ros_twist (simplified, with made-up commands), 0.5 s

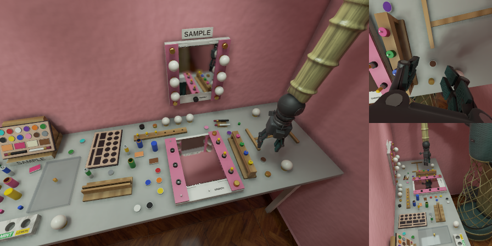R 501 -431 916, 0 0 -100, -69 -73 0, 62. Camera 255 126 1541, 62 -32 -72, -46 -89 0

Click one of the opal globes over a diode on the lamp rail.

twist: {linear: {x: -0.153, y: -0.092, z: -0.005}, angular: {x: 0.00, y: 0.00, z: 1.20}}
gripper: {position: 0.062}
